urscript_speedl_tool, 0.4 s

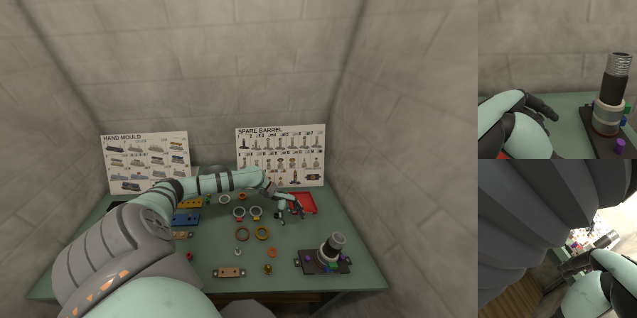R 214 625 -122, -2 93 36, -20 -36 91, 81, tips 13 -10 103, 18 89 104, 3 90 105. L 164 537 316, 20 71 -68, -96 2 -27, 42, tips 13 -2 105, 13 -77 105, 5 -36 62. Base. Head 45 36. Camera 638, -3 63 78, 100 5 0

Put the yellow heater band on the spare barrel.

speedl(in_tool([0.000, 0.000, 0.000, 0.00, 0.00, 0.00]), a=5) # right
rq_move(0) # right
set_thumb([0.000, 0.000, 0.000]) # right
set_index([0.000, 0.000, 0.000]) # right
set_middle([0.000, 0.000, 0.000]) # right
speedl(in_tool([-0.163, 0.129, -0.115, 0.34, -0.02, -0.39]), a=5) # left
rq_move(123) # left
set_thumb([0.000, 0.000, 0.000]) # left
set_index([0.000, 0.000, 0.000]) # left
set_middle([0.000, 0.000, 0.000]) # left
set_base([0.000, 0.000, 0.000])
set_head([0.00, 0.00])
